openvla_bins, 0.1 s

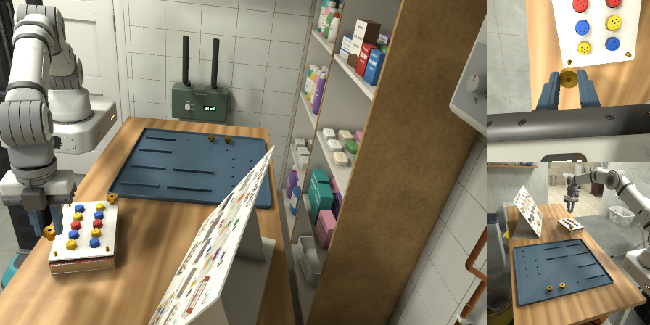R -378 126 693, -10 86 50, 98 -1 21, 23. Base. Camera 614, 10 -86 -50

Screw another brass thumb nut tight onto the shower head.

128 134 131 128 128 128 43 128 128 128
